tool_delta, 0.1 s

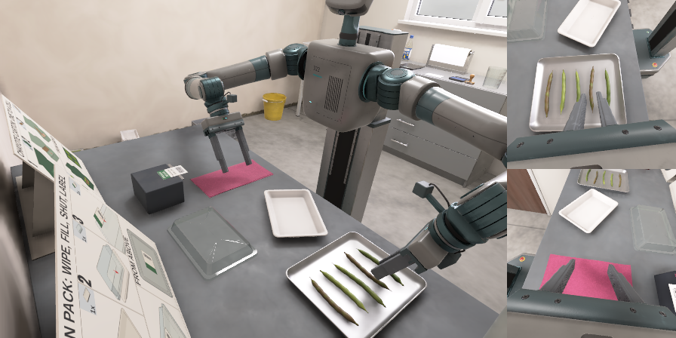R -32 509 878, 36 80 -49, -81 0 -59, 80. L 302 519 473, -31 89 34, 74 0 67, 25. Base. Camera 567, 2 51 86, 100 -4 0

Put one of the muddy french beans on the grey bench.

R500500500 L496500506500499500500 B500500500
